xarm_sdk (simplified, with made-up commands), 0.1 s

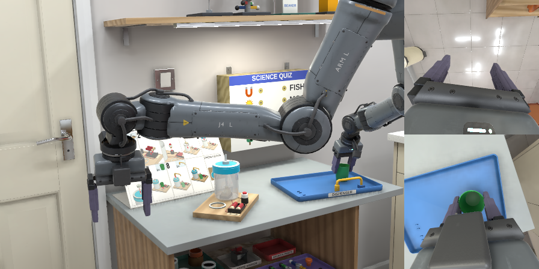R 224 -668 58, 23 -33 -91, -81 -59 1, 53. L 526 394 228, 11 -12 -99, -78 -63 -1, 94. Base. Camera -10 1195 570, 39 -90 -20, -92 -39 -4
right.set_servo_cartesian([224.5, -667.7, 58.1, 179.6, -24.0, -54.0])
right.set_gripper_position(475)
left.set_servo_cartesian([526.0, 393.8, 228.4, -179.3, -9.4, -51.0])
left.set_gripper_position(850)
base.move(0.0, 0.0, 0.0)

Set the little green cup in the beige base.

right.set_servo_cartesian([221.7, -656.0, 81.9, 179.6, -24.1, -54.0])
right.set_gripper_position(467)
left.set_servo_cartesian([526.2, 393.5, 228.5, -179.2, -9.4, -51.1])
base.move(0.1, 0.1, 0.0)
